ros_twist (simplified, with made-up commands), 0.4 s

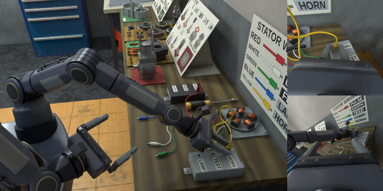R 339 -228 251, 86 51 -7, 44 -80 -40, 110. L 694 -219 66, 75 -42 -52, -50 -87 -1, 32. Camera 279 -736 737, 21 78 -58, 96 -29 -4

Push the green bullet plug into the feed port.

right_twist: {linear: {x: 0.000, y: -0.001, z: 0.000}, angular: {x: 0.00, y: 0.00, z: 0.00}}
right_gripper: {position: 0.110}
left_twist: {linear: {x: 0.000, y: -0.002, z: -0.001}, angular: {x: 0.00, y: 0.00, z: 0.00}}
left_gripper: {position: 0.032}
